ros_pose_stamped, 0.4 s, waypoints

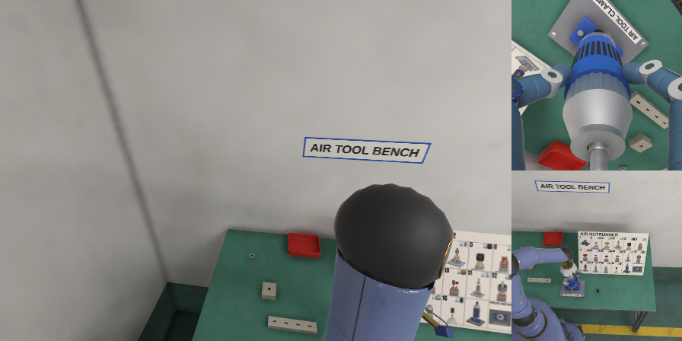R 227 -276 164, 0 0 -100, 21 98 0, 51, tips 0 -33 146, 30 16 146, -30 17 146. Base. Camera 26 125 789, 83 -25 -51, -28 -96 0
pose: {position: {x: 0.2274, y: -0.2763, z: 0.1639}, orientation: {x: -0.108, y: -0.994, z: 0.000, w: 0.000}}
gripper: {position: 0.0510}
thumb: {thumb_x: 0.0000, thumb_y: -0.0326, thumb_z: 0.1460}
index: {index_x: 0.0297, index_y: 0.0163, index_z: 0.1460}
middle: {middle_x: -0.0297, middle_y: 0.0168, middle_z: 0.1458}
base: {forward: 0.0000, left: 0.0000, turn_left: 0.000}

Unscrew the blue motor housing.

pose: {position: {x: 0.2267, y: -0.2754, z: 0.1649}, orientation: {x: -0.197, y: -0.980, z: 0.001, w: 0.000}}
gripper: {position: 0.0542}
thumb: {thumb_x: 0.0000, thumb_y: -0.0338, thumb_z: 0.1461}
index: {index_x: 0.0310, index_y: 0.0169, index_z: 0.1461}
middle: {middle_x: -0.0308, middle_y: 0.0170, middle_z: 0.1458}
base: {forward: 0.0001, left: 0.0001, turn_left: 0.000}
